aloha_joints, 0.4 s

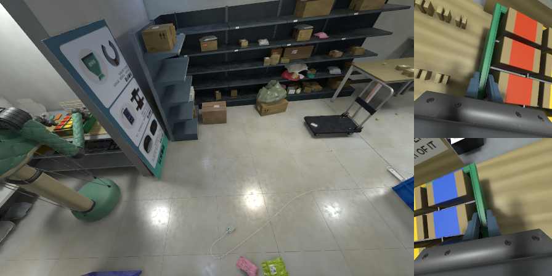R joints 7 -1 -23 112 4 -88 15, 688 18 911, 46 24 -86, 20 -97 -16, 18. L joints -14 21 3 130 18 -84 27, 555 355 911, 51 -1 -86, 22 -96 15, 17. Torso joints 864. Base. Camera -547 -1736 1937, 67 15 -72, 12 -99 -9
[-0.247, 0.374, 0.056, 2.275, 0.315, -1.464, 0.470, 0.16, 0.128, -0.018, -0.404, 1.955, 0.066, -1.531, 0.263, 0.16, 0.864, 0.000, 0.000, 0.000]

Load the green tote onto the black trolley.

[-0.235, 0.370, 0.058, 2.302, 0.341, -1.480, 0.478, 0.00, 0.132, -0.032, -0.405, 1.983, 0.085, -1.563, 0.268, 0.00, 0.865, 0.000, 0.000, 0.000]
